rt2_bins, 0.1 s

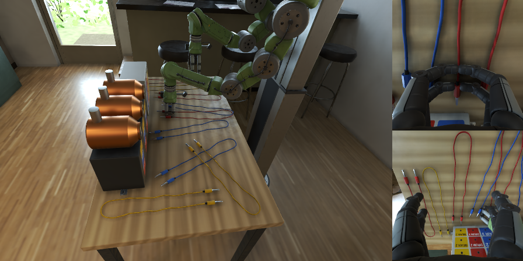R 352 -163 188, 0 0 -100, 0 100 0, 126, tips 18 -74 147, 18 74 147, -18 74 147, -18 -74 147. L 499 4 -3, 3 0 -100, 4 100 0, 0, tips 18 6 130, 18 -4 130, -18 -11 129, -18 12 129. Base. Camera 515 921 672, -14 -74 -66, -99 13 6

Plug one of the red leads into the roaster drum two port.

0 128 128 128 128 128 128 0 128 128 128 128 128 128 128 128 128 128 128 128 128 131 134 128 128 128 254 128 128 128 128 128 128 128 128 128 128 128 128 128 128 128
